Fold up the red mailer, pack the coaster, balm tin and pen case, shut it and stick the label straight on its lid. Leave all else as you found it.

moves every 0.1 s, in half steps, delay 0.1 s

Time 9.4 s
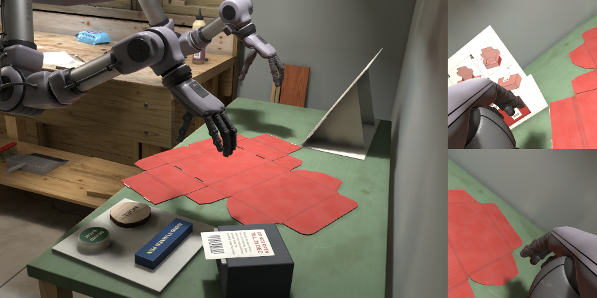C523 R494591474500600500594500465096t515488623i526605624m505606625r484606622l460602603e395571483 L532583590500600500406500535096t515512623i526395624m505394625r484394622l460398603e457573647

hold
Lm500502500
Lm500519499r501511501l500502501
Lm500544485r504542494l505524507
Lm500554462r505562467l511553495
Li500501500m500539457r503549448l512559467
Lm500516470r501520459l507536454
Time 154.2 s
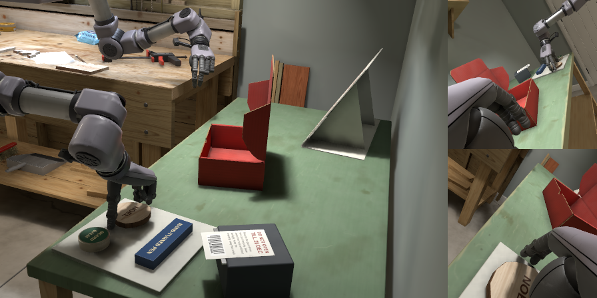C523 R455624456500600500543500590096t515488623i526606624m505606625r489540566l473537559e377558465 L481594611498592461481537591033t515477624i523430625m505429626r489460566l473462560e403575664

Rt500508501i499495501m500495500
Rt500506500i499493500m500495500
Rt500506500i499494500m500499500
Rt500506500i500495500
Rt500506500i499494500
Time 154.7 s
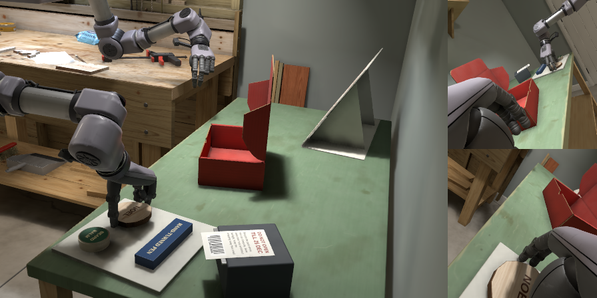C523 R455624456500600500543500590083t515501624i525596625m505601625r489540566l473537559e377557465 L481594611498592461481537591033t515477624i523430625m505429626r489460566l473462560e403575664

Rt500507500
Rt500504500i500499500m500498500
Rt501510501i500498501m500493501r500500499l500500499
Rt501516500i500493501m500490501r500500497l500500497
Rt501518500i499491501m500490501
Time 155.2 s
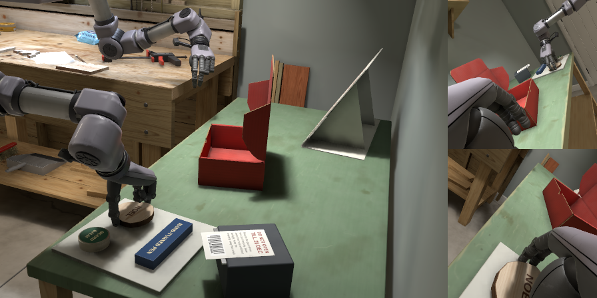C523 R455624456500600500543500590076t515505624i525593625m505600625r489540566l473537559e377557465 L481594611498592461481537591033t515477624i523430625m505429626r489460566l473462560e403575664

Rt501517499i499491500m500490500r500500497l500500498
Rr500500497l500500498
Rt501517499l500500498
Rr500500497l500500498
hold
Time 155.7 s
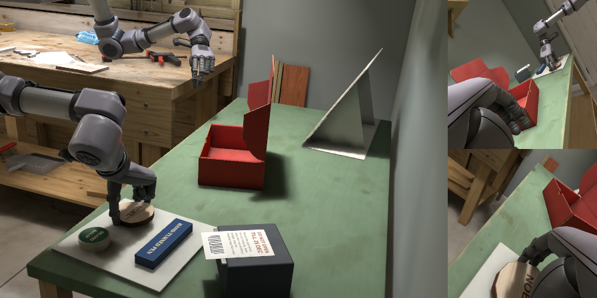C523 R455624456500600500543500590073t515507625i525591625m505599625r489540560l473537555e377557465 L481594611498592461481538591033t515477624i523430625m505429626r489460566l473462560e403575664

R500496500r500501497l500501498
R501474502
R507446506
R519424515r500501499l500501499
R532420527
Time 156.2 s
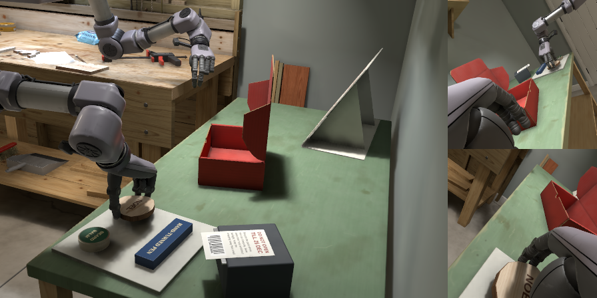C523 R456618456500600500543500590073t515507625i525591625m505599625r488541557l473538552e375555462 L481594611498592461481538591033t515477624i523430625m505429626r489460566l473462560e403575664

R546430543
R558444555t500517499r500501499l500501499
R570464564500498500500
R576478570
R579484575500498500500
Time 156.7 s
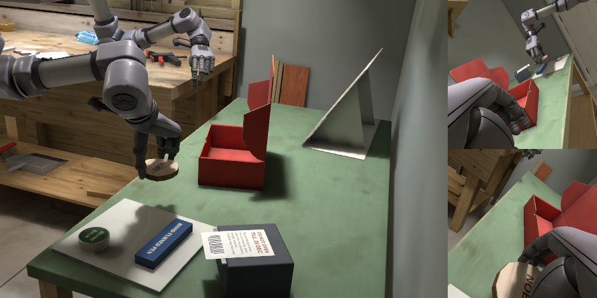C523 R469602468500600500543500590073t514507625i525591625m505599625r488543556l472540551e384558466 L481594611498592462481537591033t515477624i523430625m505429626r489460566l473462560e403576664

R579486575500498500500
R574488580500498500500
R563492583
R552496591
R548498600500498500500
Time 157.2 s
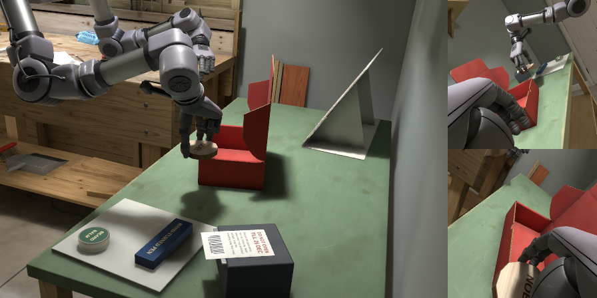C523 R489598489500600500541500591073t514507625i525591625m505599625r488543556l472540551e407566488 L481594611498592462481537591033t515477624i523430625m505429626r489460566l473462560e403576664

R543500603
R540502600
R541502604
R542504598t502517499i500492501
R545512587
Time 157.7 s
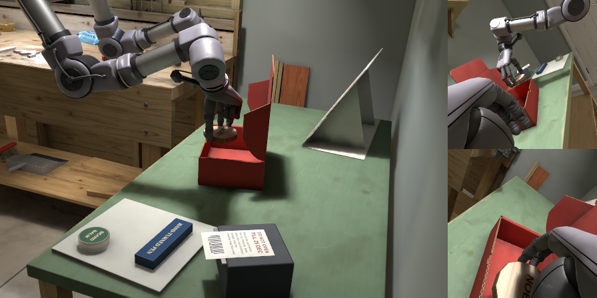C523 R502599519499600501540500591073t514507625i525591625m505599625r488543556l472540551e422567518 L481594611498592462481537591033t515477624i523430625m505429626r489460566l473462560e403576664

R545522570
R546534552
R541548534
R523560516
R509568505
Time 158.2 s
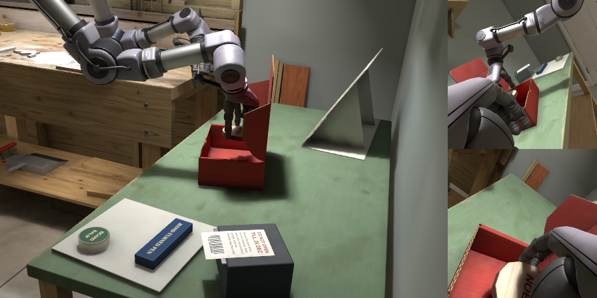C523 R514608534499600500540500592073t515507625i525591626m505599625r488543556l472540551e429561527 L481594611498592462481537591033t515477624i523430625m505429626r489460566l473462560e403576664

R501568498
R501562498
R501552498
R500536500
R498520499
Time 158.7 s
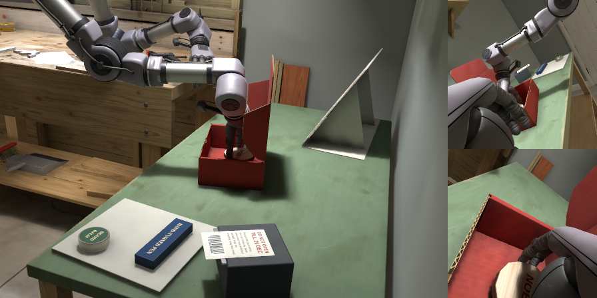C523 R514624534499600500540500592073t515507625i525591626m505599625r488543556l472540551e431560526 L481594611498592462481537591033t515477624i523430625m505429626r489460566l473462560e403576664

hold
hold
hold
Rt501509500i500496500m500495500
Rt500501500i500499500m500499500
Rt500499500i500501500m500501500
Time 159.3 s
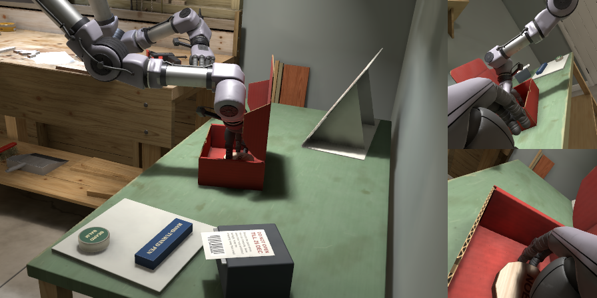C523 R514625534500600500540500591074t515506625i525592626m505599625r488543556l472540551e431560526 L481594611498592461481537591033t515477624i523430625m505429626r489460566l473462560e403575664

hold
Rt500499500i500501500m500501500
Ri500501500m500501500
Rt500495500i500505500m500505500
Rt500489500i500505501m500506500r500498505l500499504
Ri501506500r500499505
Rt500494500r500499505l500499505
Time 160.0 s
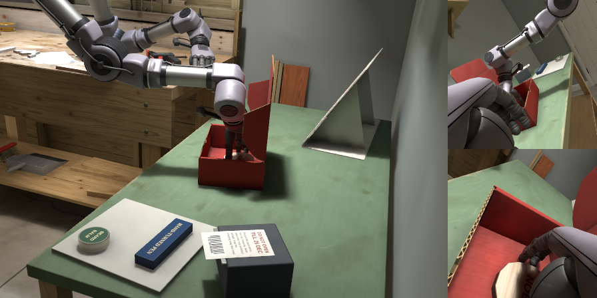C523 R514625534500600500540500591088t515499625i525598626m505605625r488542557l472540552e431560526 L481594611498592461481537591033t515477624i523430625m505429626r489460566l473462560e403575664

R500486500m500499500r500499505l500499504
R500460500r500499505l500499504
R498434499m500498500r500499504
R496418499m500498500
R487418488m500497500
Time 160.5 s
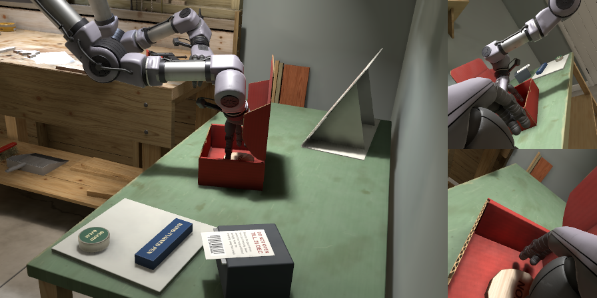C523 R513615534500600500540500591095t515493624i525601626m505605625r489540566l473538559e429562527 L481594611498592461481538591033t515477624i523430625m505429626r489460566l473462560e403575664

R473434470m500497500
R456454447
R447474428
R441488418
R436490413
